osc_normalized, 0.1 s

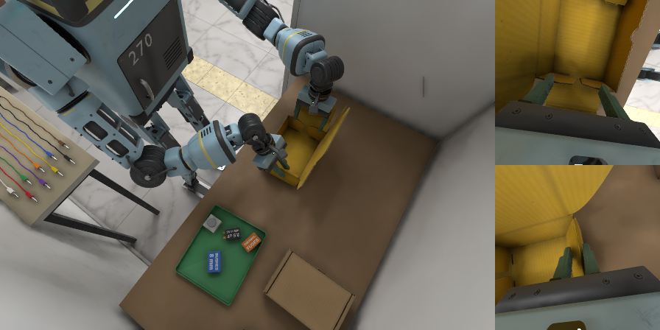R 540 -79 63, 57 -3 -82, -8 -100 -2, 21. L 543 117 85, 0 -21 -98, -99 10 -2, 85. Base. Camera 608 -405 876, -21 33 -92, 89 46 -4

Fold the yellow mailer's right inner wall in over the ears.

[0.001, -0.016, -0.009, -0.012, -0.002, -0.004, 0.77, 0.000, 0.000, 0.000, 0.000, 0.000, 0.000, -0.55, 0.000, 0.000, 0.000]
